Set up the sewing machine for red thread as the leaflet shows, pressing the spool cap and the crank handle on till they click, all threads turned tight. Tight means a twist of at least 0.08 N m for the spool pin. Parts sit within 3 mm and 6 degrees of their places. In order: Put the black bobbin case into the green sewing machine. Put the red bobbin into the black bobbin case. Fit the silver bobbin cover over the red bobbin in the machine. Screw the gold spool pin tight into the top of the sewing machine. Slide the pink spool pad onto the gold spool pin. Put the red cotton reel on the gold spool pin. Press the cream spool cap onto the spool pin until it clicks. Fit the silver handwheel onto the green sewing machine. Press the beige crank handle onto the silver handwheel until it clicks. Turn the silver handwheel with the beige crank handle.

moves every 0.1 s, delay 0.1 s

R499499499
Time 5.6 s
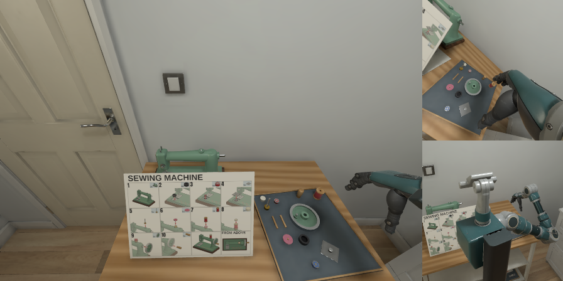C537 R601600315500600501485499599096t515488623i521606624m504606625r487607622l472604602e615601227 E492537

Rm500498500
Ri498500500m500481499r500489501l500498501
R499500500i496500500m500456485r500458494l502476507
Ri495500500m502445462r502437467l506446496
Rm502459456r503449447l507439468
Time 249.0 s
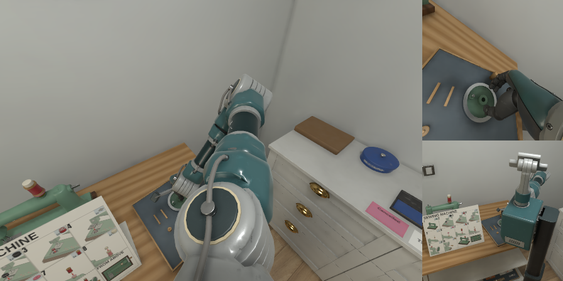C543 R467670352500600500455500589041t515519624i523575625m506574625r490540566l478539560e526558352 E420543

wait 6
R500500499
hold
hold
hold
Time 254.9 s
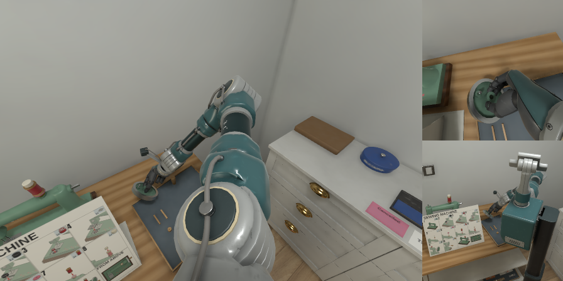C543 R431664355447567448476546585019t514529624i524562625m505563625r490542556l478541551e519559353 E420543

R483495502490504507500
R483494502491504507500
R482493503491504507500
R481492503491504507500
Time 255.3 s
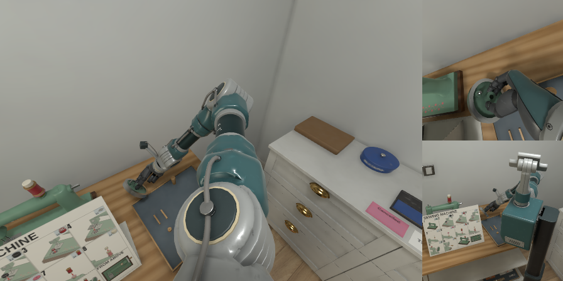C543 R424662356438554443476555580019t514529624i524562625m505563625r490542556l478541551e515561354 E420543

R479492503490504508500
R476491503489504510500e476504501
R473489503487504512500e473507500
R469486504487504513500e474511499
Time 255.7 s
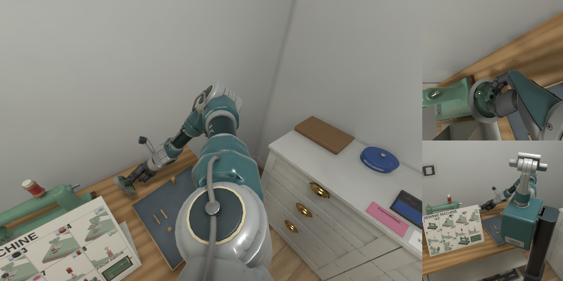C543 R413657358428534440472565571019t513529624i524562625m505563625r490542556l478541551e507563354 E420543

R472488502486503512500
R473486500486503513500
R473485498487502513500
R471485494487501513500t506526490i497484494r499501499
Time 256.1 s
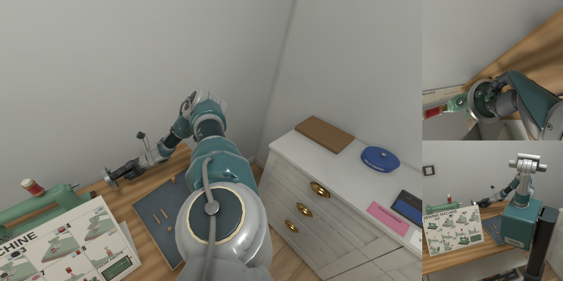C543 R400650359421507439462572558019t513529624i524562625m505563625r490542556l478541551e498566353 E420543

R470487490489501511500
R471492484493501507500
R476495484
R485497488499500501500
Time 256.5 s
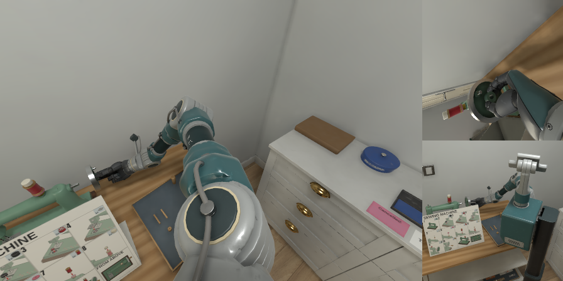C543 R389646356421489439453574548019t514529624i524562625m505563625r490543556l478541551e489571350 E420543

R494498493
hold
hold
hold
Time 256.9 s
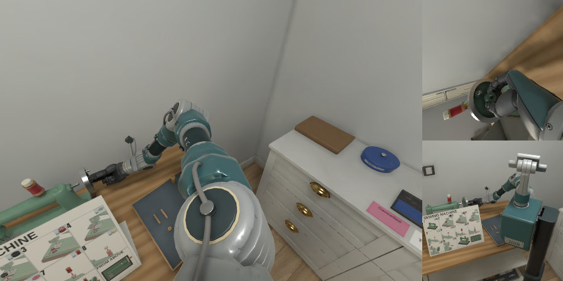C543 R384645353421488439452574548019t514529624i524562625m505563625r490543556l478541551e486573350 E420543

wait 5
R501497498
hold
hold
hold
R500498498501501500500
R500497496502502498500
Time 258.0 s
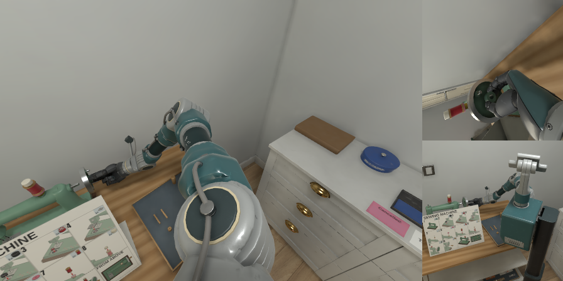C543 R384645352421488439452574548019t514529624i524562625m505563625r490543556l478541551e487572350 E420543

R499496495503503496500
R498495494
R497496494501502499500
R496497494501501499500
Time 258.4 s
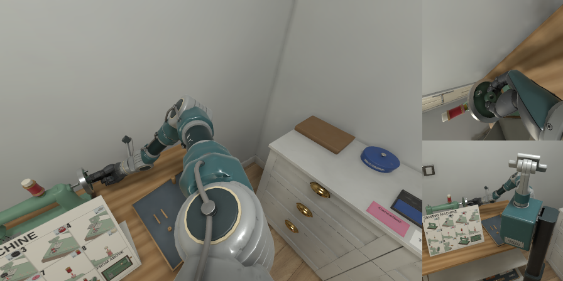C543 R383644351419493442457574551019t514529624i524562625m505563625r490543556l478541551e488571351 E420543

R497498494501501498500
R497497495501501499500
R497497495501501499500
R497497494501501499500t506526490i497483493m501487495
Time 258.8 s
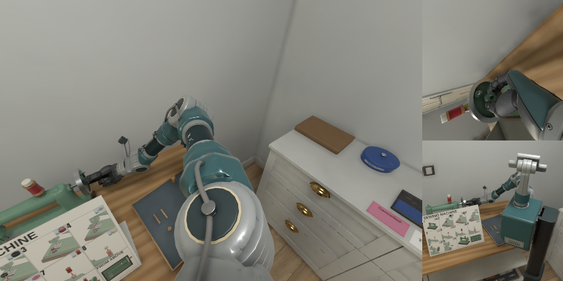C543 R382644350418496443459574553019t514529624i524562625m505563625r490543556l478541551e488570351 E420543

R496497493501501499500
R496497494
R495497493
R495497493
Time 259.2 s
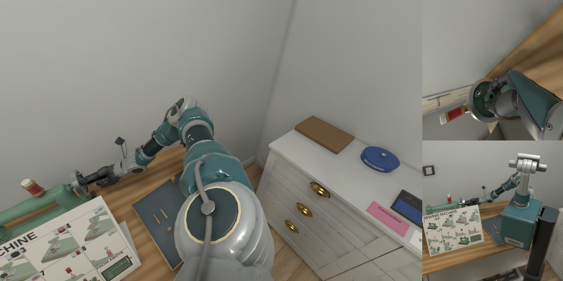C543 R380644348417498444462574555019t515529624i525563625m507564625r490543556l478541551e488571350 E420543

R496497494
R497497494
R497497494
R496497494
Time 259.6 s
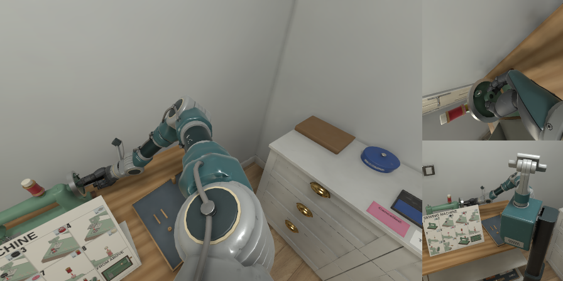C543 R378644347417498444461574555019t515530624i525563625m507564625r490543556l478541551e487571350 E420543

R496497494
R496497494
R496497494
R496497494
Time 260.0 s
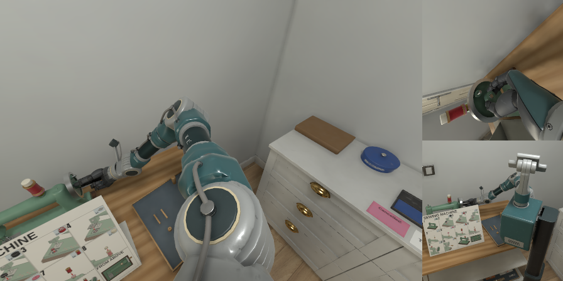C543 R376644345417498444461574555019t515530624i525563625m507564625r490543556l478541551e486572349 E420543

R495497493
R501498497500500500500
R501497498
Rt505525491i496481493
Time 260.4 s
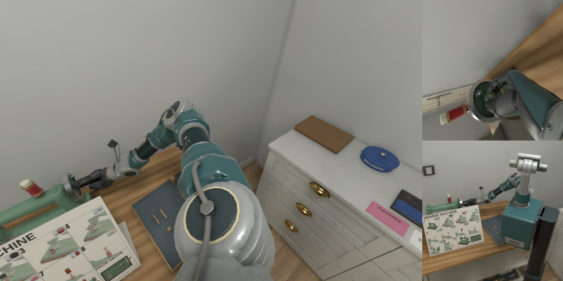C543 R375644345417498444462574555019t515530624i525563625m507564625r490543556l478541551e485572349 E420543

hold
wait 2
R501497498
hold
hold
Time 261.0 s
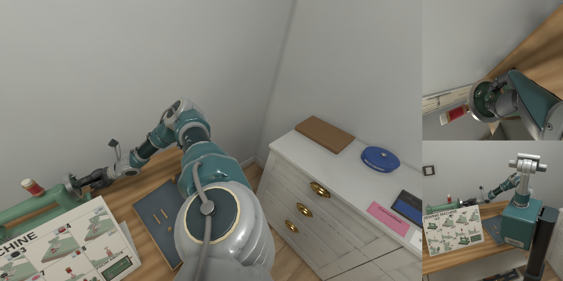C543 R376644345417498444462574555019t515530624i524563625m507564625r490543556l478541551e486572349 E420543

R501498497
R501497498
hold
hold
Rt507525491
